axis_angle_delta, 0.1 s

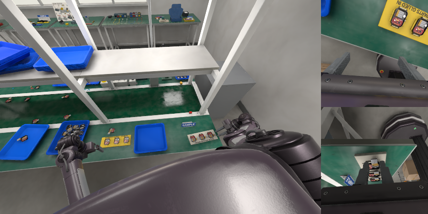R 267 -554 44, 8 56 -83, -99 14 0, 24. L 420 321 107, 0 0 -100, 0 -100 0, 110. Base. Camera 122 -29 825, 55 -20 -81, -35 -94 0

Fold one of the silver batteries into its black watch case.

right position: 0.0 0.1 0.0; rotation: -0.87 0.47 -0.12 0.2
left position: 0.0 0.1 0.0
base: 0.0 0.0 0.0
